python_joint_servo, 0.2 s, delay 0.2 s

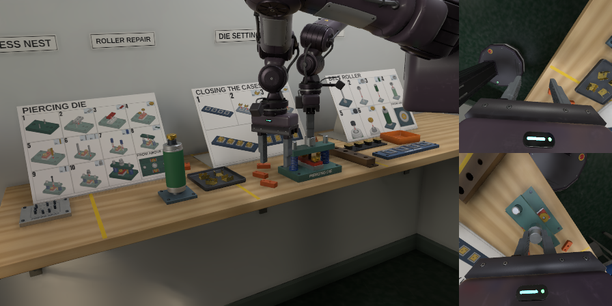R joints 113 21 -117 112 -66 14 -27, 413 -60 134, 0 0 -100, -43 90 0, 24. L joints 114 48 -123 121 -70 6 64, 404 200 119, 0 0 -100, 100 -10 0, 59. Torso joints 780. Base. Camera -5 998 399, 55 -79 -28, -83 -55 -5
right.servo_j([1.980, 0.372, -2.038, 1.951, -1.144, 0.240, -0.471])
right.gripper.move(0.024)
left.servo_j([1.997, 0.839, -2.143, 2.114, -1.216, 0.112, 1.119])
left.gripper.move(0.059)
torso.move(0.780)
base.move(0.000, 0.000, 0.000)

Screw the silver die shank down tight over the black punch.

right.servo_j([1.900, 0.401, -1.949, 1.932, -1.235, 0.197, 0.438])
right.gripper.move(0.018)
